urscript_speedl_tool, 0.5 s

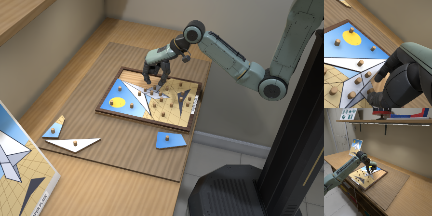R 40 824 1146, -1 100 0, -99 -1 16, 14, tips 19 33 149, 21 79 150, 8 53 84, -13 49 77. Base. Camera 895, 5 64 77, 100 -8 0

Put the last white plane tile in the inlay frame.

speedl(in_tool([0.182, 0.103, -0.028, 0.00, 0.00, -0.09]), a=5)
rq_move(223)
set_thumb([0.000, 0.000, 0.000])
set_index([0.000, 0.000, 0.000])
set_middle([-0.002, 0.000, 0.005])
set_ring([0.000, -0.002, 0.003])
set_base([0.000, 0.000, 0.000])
